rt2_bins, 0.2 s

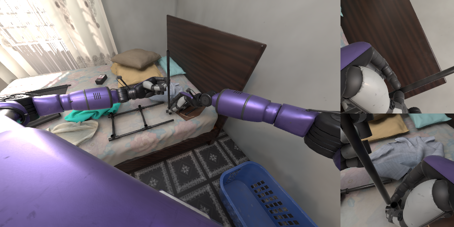R 823 305 40, -37 62 -69, 91 41 -11, 3, tips 26 61 216, 33 103 218, 9 76 122, -17 70 110, -37 69 99. L 814 312 265, 0 -98 21, -100 2 8, 0, tips 29 -65 196, 31 -98 198, 12 -79 110, -18 -75 98, -39 -73 89. Camera 218 33 671, 63 29 -72, 41 -91 -1

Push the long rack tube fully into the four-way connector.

0 128 128 128 128 128 128 255 128 126 129 127 129 129 128 128 126 129 129 126 128 128 126 128 128 128 128 128 128 255 128 128 128 128 128 128 128 128 128 128 128 128 128 128 128
